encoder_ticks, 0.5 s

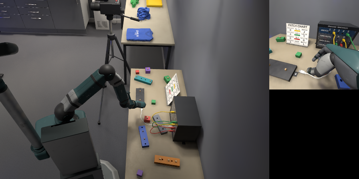R joints 76 52 116 -36 53, 230 -543 142, 55 -22 -81, -43 -90 -5, 16, tips 15 25 124, 15 69 125, 6 43 74. Torso joints 836. Base. Camera -742 -163 1423, 65 -22 -73, -30 -95 2
2916,2643,3365,1642,2648,16,15,25,124,15,69,125,6,43,74,836,0,0,2048

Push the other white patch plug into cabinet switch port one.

2911,2787,3235,1637,2643,15,15,25,124,15,68,125,6,43,74,836,0,0,2048
